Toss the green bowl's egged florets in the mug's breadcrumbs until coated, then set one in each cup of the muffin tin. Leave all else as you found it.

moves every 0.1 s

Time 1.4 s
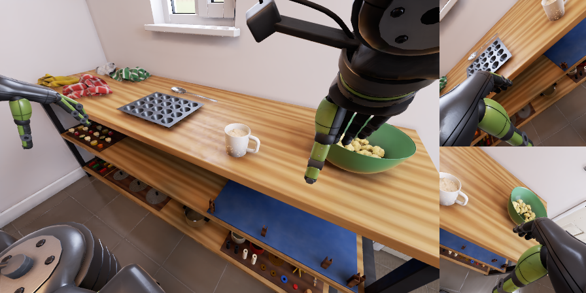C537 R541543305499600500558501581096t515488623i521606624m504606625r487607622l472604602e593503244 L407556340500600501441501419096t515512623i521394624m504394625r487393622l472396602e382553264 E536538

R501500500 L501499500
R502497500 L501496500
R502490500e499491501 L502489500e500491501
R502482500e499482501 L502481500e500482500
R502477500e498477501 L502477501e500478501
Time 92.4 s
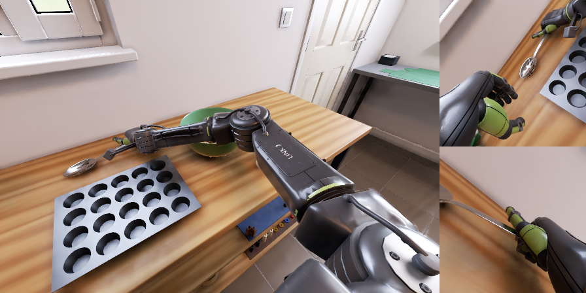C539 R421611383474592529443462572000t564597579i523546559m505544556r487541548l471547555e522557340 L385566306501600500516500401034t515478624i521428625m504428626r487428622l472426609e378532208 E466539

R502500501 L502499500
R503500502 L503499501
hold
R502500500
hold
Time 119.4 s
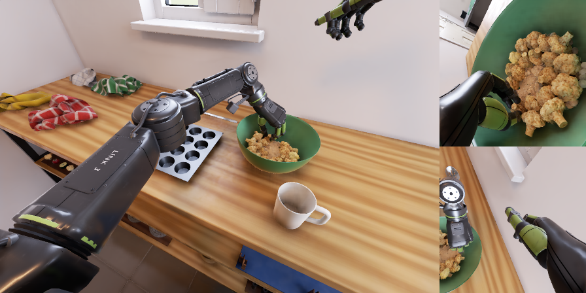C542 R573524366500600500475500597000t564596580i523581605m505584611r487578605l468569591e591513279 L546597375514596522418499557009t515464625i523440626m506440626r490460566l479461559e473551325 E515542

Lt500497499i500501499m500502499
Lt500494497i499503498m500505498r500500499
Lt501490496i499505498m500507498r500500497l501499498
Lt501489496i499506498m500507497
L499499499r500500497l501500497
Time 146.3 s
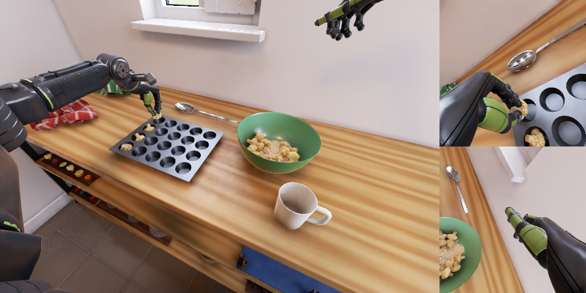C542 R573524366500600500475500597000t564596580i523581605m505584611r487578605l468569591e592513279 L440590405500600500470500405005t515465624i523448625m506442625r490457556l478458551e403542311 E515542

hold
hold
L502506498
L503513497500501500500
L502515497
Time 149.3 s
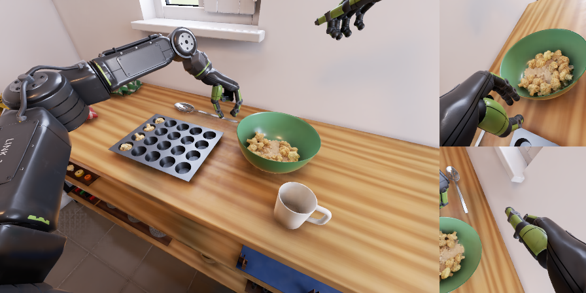C542 R573524366500600500475500597000t564596580i523581605m505584611r487578605l468569591e592513279 L511572371509599486404504472024t515473624i524434625m507434625r490460566l478461560e429539324 E515542

L546500478498518497500e539505510
L546505479498517497500e541507508
L546510478498517497500
L544512479499518497500
L544514479499518497500
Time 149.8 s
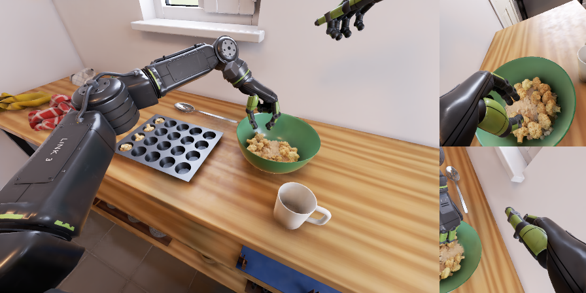C542 R573524366500600500475500597000t564596580i523581605m505584611r487578605l468569591e592513279 L536576359508597479401509506024t515473624i524434625m507434625r490460566l478461560e451543327 E515542

L543515479498517497500
L537515481499514497500
L529515483499511498500
L517513488500507499500
L508509493500504499500
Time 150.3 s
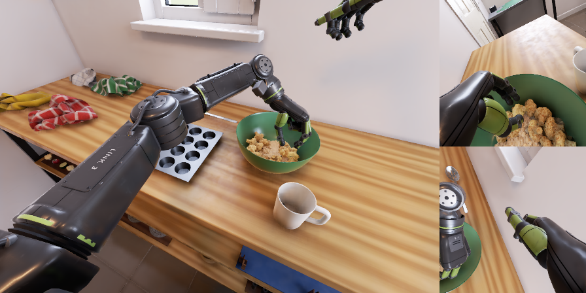C542 R573524366500600500475500597000t564596580i523581605m505584611r487578605l468569591e591513279 L554585350506597475405513530024t515473624i524434625m507434625r490460566l478461560e473550325 E515542

L502504497
hold
hold
hold
hold
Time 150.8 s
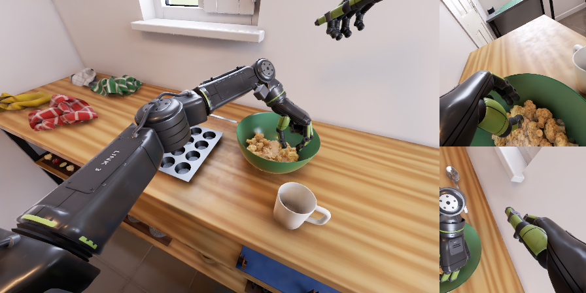C542 R573524366500600500475500597000t564596580i523581605m505584611r487578605l468569591e591513279 L556586350506596474406514531024t515473624i524434625m507434625r490460566l478461560e474551324 E515542

L497499500
hold
L497499499
hold
hold
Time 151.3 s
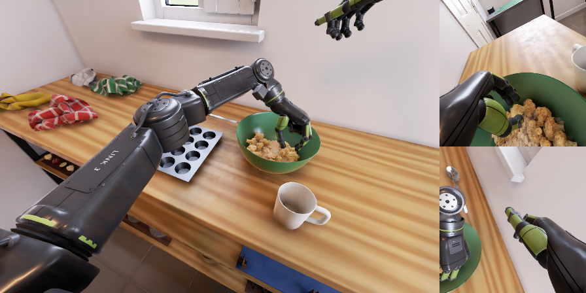C542 R573524366500600500475500597000t564596580i523581605m505584611r487578605l468569591e591513279 L555586350506597475406514531024t515473624i524434625m507434625r490460566l478461560e474551325 E515542

hold
hold
hold
L502507495e499501499
L505516492
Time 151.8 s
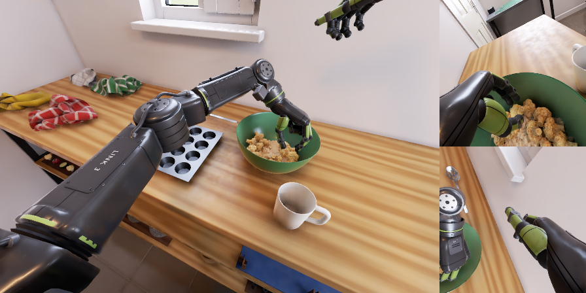C542 R573524366500600500475500597000t564596580i523581605m505584611r487578605l468569591e591513279 L555587350506597475406514531024t515473624i524434625m507434625r490460566l478461560e473551325 E515542

L503519492
L501518493t500496500i500505500m500506500
L500512496
L499507497i500505500m500506500
L499503498t500497501i500506500m500506500
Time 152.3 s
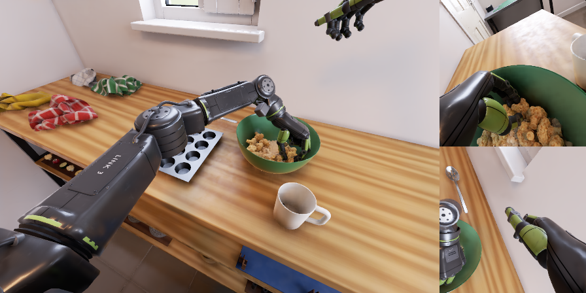C542 R573525366500600500475500597000t564596580i523581605m505584611r487578605l468569591e592513279 L557596347506597475406514531015t515469624i524438625m507440626r490460566l478461560e472556325 E515542

L499501499t500497501i500505500m500506500
Lt500496500i500506500m500506500
L499499499t500494500i499501500m500501500
Lt501495498i499503499m499502498
Lt501491497i499504498m499504497r500500498l501499498
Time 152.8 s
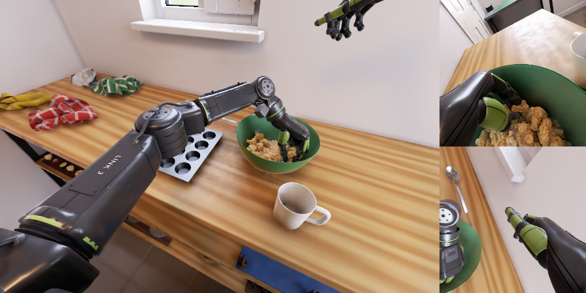C542 R573525366500600500475500597000t564596580i523581605m505584611r487578605l468569591e592513279 L557596347506597475406514531009t514467625i524442626m507443626r490460566l478461560e472556325 E515542

Lt502491497i499506498m499506497r500500497
L499498499t501490497i499506498l501499497
L499496499i499506498r500500497
L499493499m500503499r500500497l500500498
L499486499l500500498
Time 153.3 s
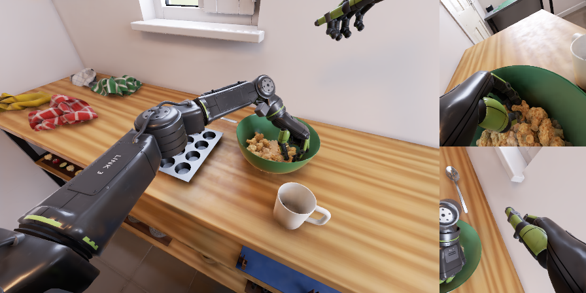C542 R573525366500600500475500597000t564596580i523581605m505584611r487578605l468569591e592513279 L557595347506597475406514531006t515465624i524443625m506446625r490460562l479460556e472555325 E515542

L499480499r500500497l500500498
L499477499t500492498l501499498
L499477499
L499485499r500499498l500499498
hold
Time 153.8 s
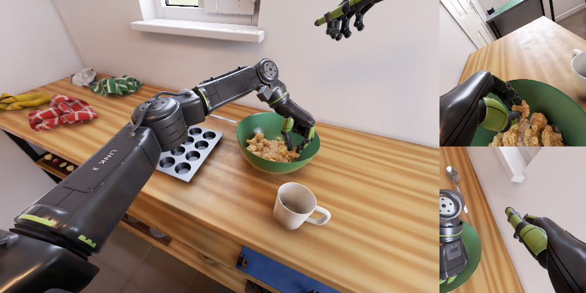C542 R573524366500600500475500597000t564596580i523581605m505584611r487578605l468569591e592513279 L557585347506597475406514531006t514465624i524444625m506446625r490460559l479459553e473551325 E515542

hold
hold
Lr500499499l500499499
hold
hold
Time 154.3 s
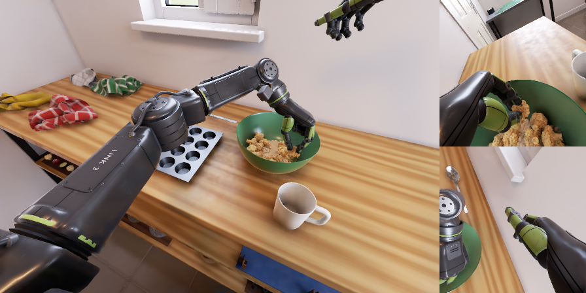C542 R573525366500600500475500597000t564596580i523581605m505584611r487578605l468569591e592513279 L557585347506597475406514531006t514465624i524444625m506446625r490458557l478458552e473551325 E515542

hold
hold
hold
hold
hold
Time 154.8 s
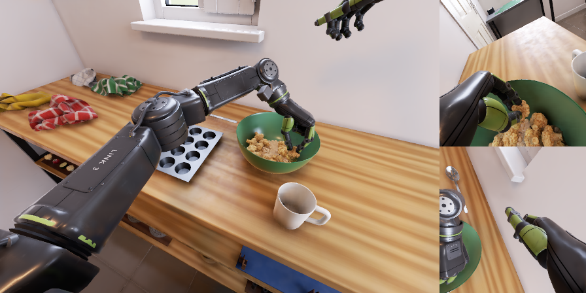C542 R573525366500600500475500597000t564596580i523581605m505584611r487578605l468569591e592513279 L557585347506597475406514531006t514465624i524444625m506446625r490458557l478458552e473551325 E515542

L494495499501498500500e491495502
Re498499500 L488491499501496500500e481492505
L477484500501493501500
L467477502502490501500
L458475503502488501500
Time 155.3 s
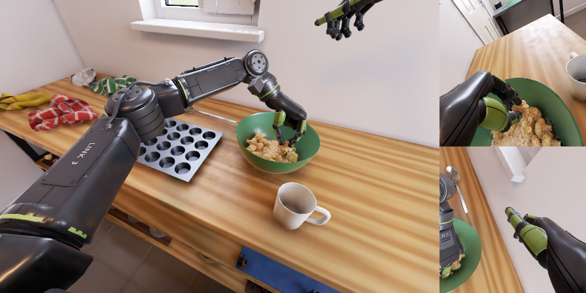C542 R573525366500600500475500597000t564596580i523581605m505584611r487578605l468569591e591513278 L548579347507597478403512521006t514465624i524444625m506445625r490458557l478458552e458546327 E515542

L453473503501486502500t500491497i498506498m500503499r500499499e447482499
L452476503501485503500t500490497e448482494
L451480503502485503500t501489497i498507498m500504499e449485490
L450487503502486503500m500505498e451489487
L448492503502486502500t501489497e451494484
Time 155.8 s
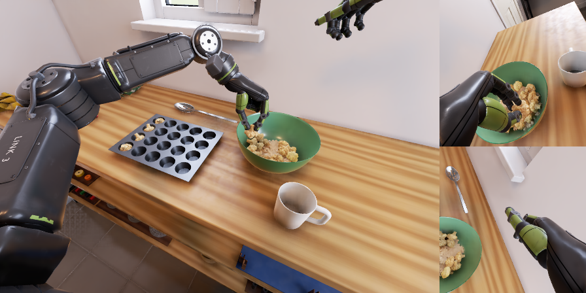C542 R573524366500600500475500597000t564596580i523581605m505584611r487578605l468569591e591513279 L524568350508598483400508496005t514465624i524444626m506445626r490457556l478458551e429537323 E515542

L447498503502486502500l500500499e453499482
L447502504502486503500e454500478
L447506504501486503500
L447509504501485503500
L448512503502485503500
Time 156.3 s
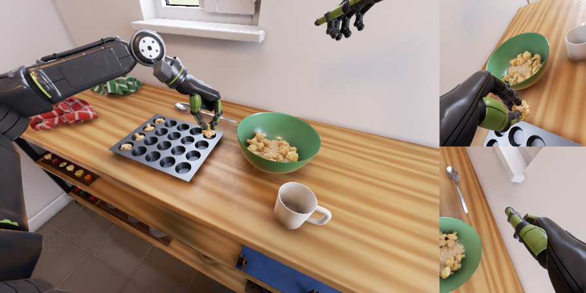C542 R573524366500600500475500597000t564596580i523581605m505584611r487578605l468569591e592513279 L492570353508599489406504466005t514465624i524444626m506446626r490457556l478458551e404538311 E515542

L447513503502485503500
L448513503502486503500e469509471
L448513503502486503500e472509470
L448513504502485503500t501492498i499506498m500503499e475510470
L449514504502485503500
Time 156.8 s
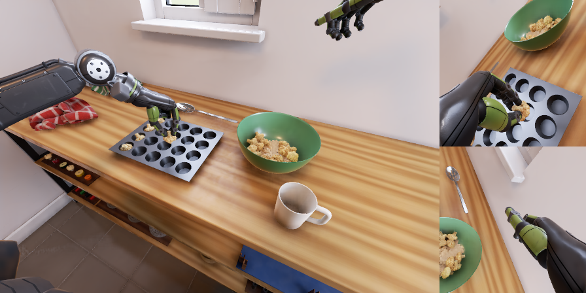C542 R573524366500600500475500597000t564596580i523581605m505584611r487578605l468569591e592513279 L463578356505600495419502441005t514465624i524444626m507445626r490457556l478458551e386544294 E515542

L448514504502485504500
L450514503502486504500l501500501
L457514503502488503500
L466515502502490502500
L479513501501494501500
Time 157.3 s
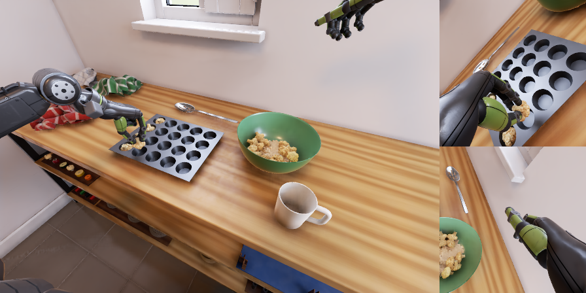C542 R573524366500600500475500597000t564596580i523581605m505584611r487578605l468569591e592513279 L437587359501600500437501423006t514465625i524444626m507445626r490457556l478458551e378551280 E515542

L491509500501497501500
L498505499
hold
L500498499
hold
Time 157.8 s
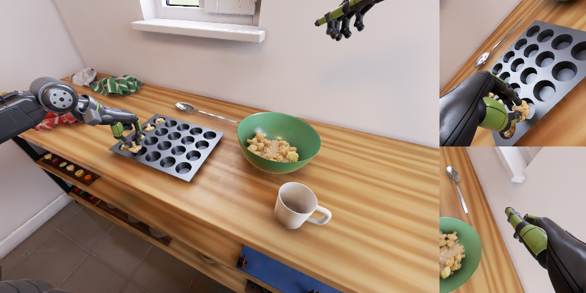C542 R573524366500600500475500597000t564596580i523581605m505584611r487578605l468569591e592513279 L434590359501600501439501421006t514465625i524444626m507446626r490457556l478458551e377552278 E515542

L500499499
L501505501499500501500
L501511502
L501513501
L500511499t501494498i499504498m500502499
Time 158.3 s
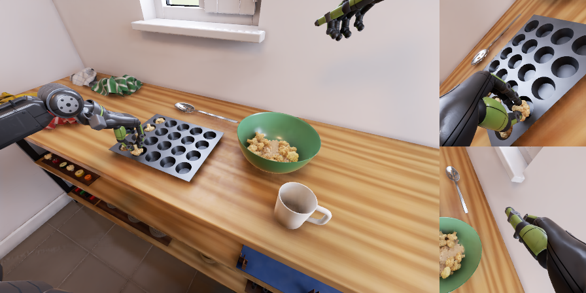C542 R573524366500600500475500597000t564596580i523581605m505584611r487578605l468569591e592513279 L434594360500600500439500421006t514465625i524444626m507445626r490457556l478458551e377552279 E515542

L500507498t500498500i500501500m500501500
Lt500501500i500499500m500499500
Lt500504500i500497500m500497500
L500499498t500506500i500496500m500495500
L500496499t500508500i500490499m500488499r500500503l501502502
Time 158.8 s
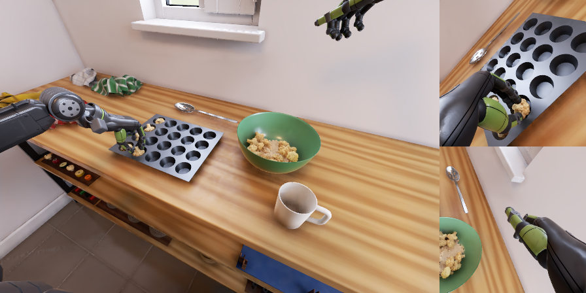C542 R573524366500600500475500597000t564596580i523581605m505584611r487578605l468569591e592513279 L434596360500600500439499421014t514469625i525439626m507441626r490457556l478458551e377552279 E515542

L501493499t501505500m499489499r500501504l500501503
L503491499t501502500i499494499m499494499r500502507l501502506
L506489498i499499500r500501504l500501505
L514485498500499499500i499502500m500502500r499499504l500500503
L524483497499498498500r500500502l500500502
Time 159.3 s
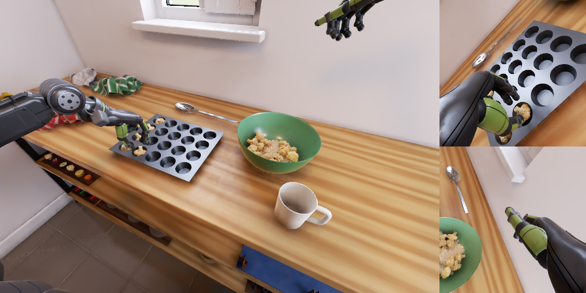C542 R573524366500600500475500597000t564596580i523581605m505584611r487578605l468569591e592513279 L437592359500600500439500421025t515473625i524433625m506433625r490459563l479460557e378551280 E515542

L535484495498497498500r500500502
L545486494498497498500e512489522
L549487494498496498500r500501501l500501501e515487526
L550487494498496498500r500501501e517487527
L549489493498496497500e520486527
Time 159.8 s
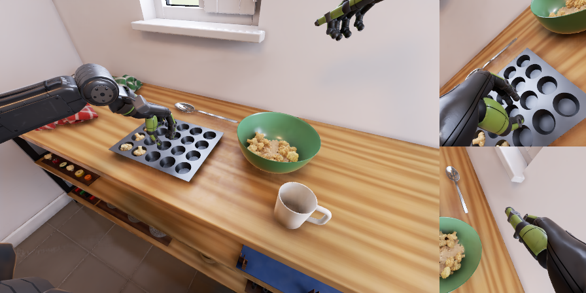C542 R573524366500600500475500597000t564596580i523581605m505584611r487578605l468569591e592513279 L460584357504600496444499417024t515473625i524434625m506434625r490460565l478461559e385546292 E515542

L549489493498496497500r500500501
L549488493498496497500
L550489493498496497500
L550489493498496498500
L549489494498496498500
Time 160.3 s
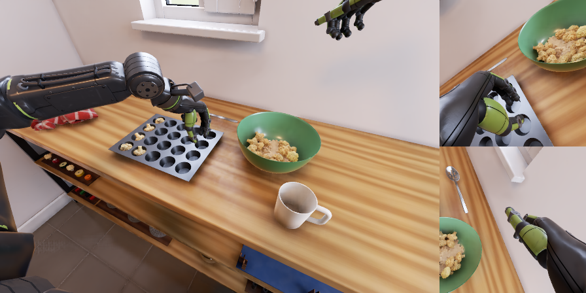C542 R573524366500600500475500597000t564596580i523581605m505584611r487578605l468569591e591513279 L491578353510599492452498413024t515473625i524434625m506434625r490460566l478461559e400538308 E515542

L549488494498496497500e536484523
L549490493498496497500e538484521
L549492493499496497500e540487519
L548496494499496497500e541491517
L547501494498496497500e540494515
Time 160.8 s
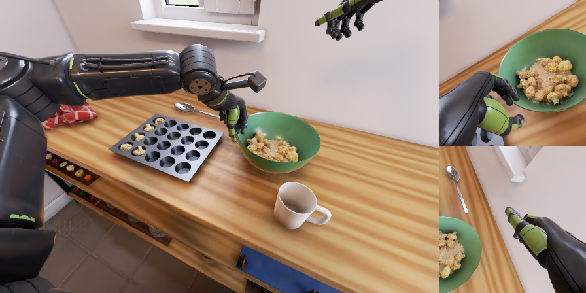C542 R573524366500600500475500597000t564596580i523581605m505584611r487578605l468569591e591513279 L518575350516598489458497409024t515473625i524434625m506434625r490460566l478461559e421530319 E515542

L546507494498496497500
L545513494498496498500
L543516494498496498500
L537517494499497497500
L528517494500498498500e527508505
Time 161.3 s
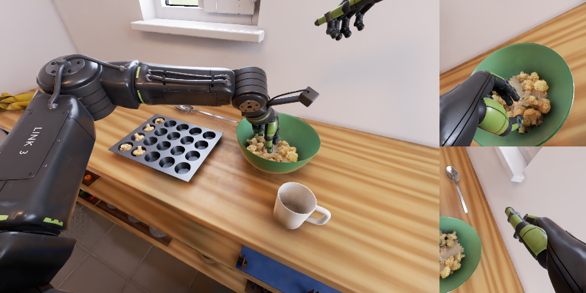C542 R573524366500600500475500597000t564596580i523581605m505584611r487578605l468569591e591513279 L541583347521597486464495407024t515473625i524434625m506434625r490460566l478461559e442532325 E515542

L517514496e518503502
L508509497500499499500e509503501
L502503498
L500500499
hold
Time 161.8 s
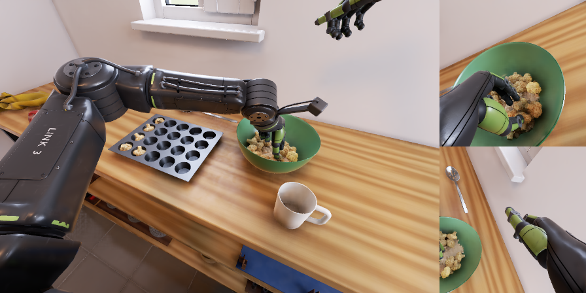C542 R573524366500600500475500597000t564596580i523581605m505584611r487578605l468569591e591513279 L545587346522597486465495406024t515473625i524434625m506434625r490460566l478461559e448533326 E515542

hold
hold
hold
L501500499
L508507497
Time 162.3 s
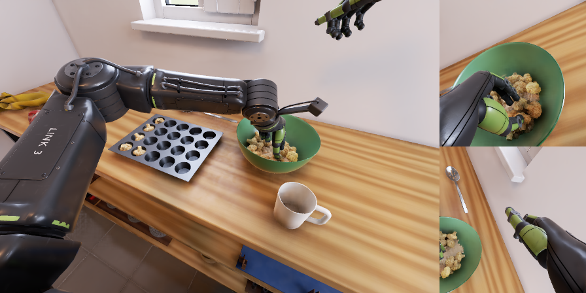C542 R573524366500600500475500597000t564596580i523581605m505584611r487578605l468569591e591513279 L545587346522597487465495406024t515473625i524434625m506434625r490460566l478461559e448534326 E515542

L514514495
L511517495
L506517496t500494499i500504500m500504500
L502512497
L501507498t500494500i500504500m500504500
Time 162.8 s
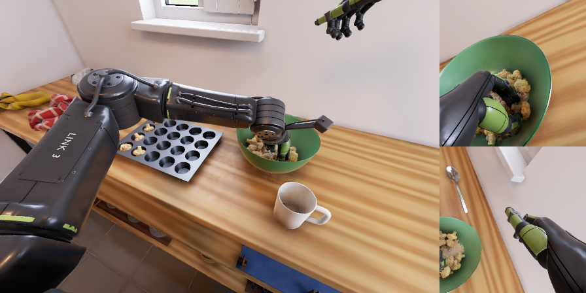C542 R573524366500600500475500597000t564596580i523581605m505584611r487578605l468569591e591513279 L550596344522597486465495406015t515468624i524438625m506438625r490460566l478461559e453538327 E515542

L500503499i500504500m500504500
L499502499500501500500t500497500i500504500m500504500
Lt500496500i500504500m500503501
L499500500500500500500t500499500i500501500m500503501
L499501499t500496499i500501499m500499500
